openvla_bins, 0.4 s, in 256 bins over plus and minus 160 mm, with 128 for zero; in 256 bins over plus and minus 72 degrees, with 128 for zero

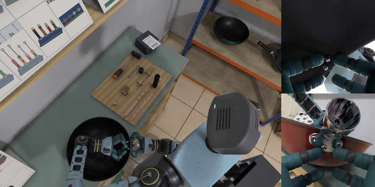R -72 260 1033, -95 -10 -28, 5 -98 19, 12, tips 19 -14 109, 19 14 109, -19 14 109, -19 -14 109. L -61 265 996, 97 11 23, 18 -94 -30, 12, tips 19 14 109, 19 -14 109, -19 -14 109, -19 14 109. Base. Camera 1090, 9 -46 -88

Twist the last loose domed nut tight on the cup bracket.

129 130 127 128 128 128 28 128 128 128 128 128 128 128 128 128 128 128 128 124 129 124 128 128 128 28 128 128 128 128 128 128 128 128 128 128 128 128 128 128 128
